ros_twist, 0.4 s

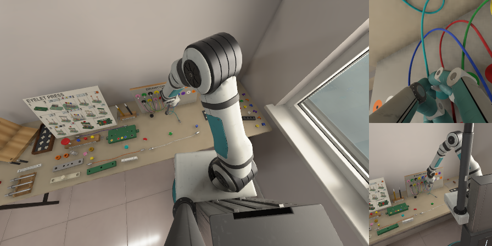R 590 214 134, 55 -8 -83, 82 26 52, 29, tips 0 28 100, 7 0 144, 12 16 147, -12 16 147, -8 -1 144. Base. Camera 7 183 837, 48 -4 -88, -8 -100 0

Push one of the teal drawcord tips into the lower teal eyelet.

twist: {linear: {x: 0.015, y: 0.002, z: 0.004}, angular: {x: 0.00, y: 0.00, z: 0.00}}
gripper: {position: 0.014}
thumb: {thumb_x: 0.000, thumb_y: 0.000, thumb_z: 0.000}
index: {index_x: 0.000, index_y: 0.000, index_z: 0.000}
middle: {middle_x: 0.000, middle_y: 0.000, middle_z: 0.000}
ring: {ring_x: 0.000, ring_y: 0.000, ring_z: 0.000}
little: {little_x: 0.000, little_y: 0.000, little_z: 0.000}
cmd_vel: {linear: {x: 0.000, y: 0.000}, angular: {z: 0.000}}
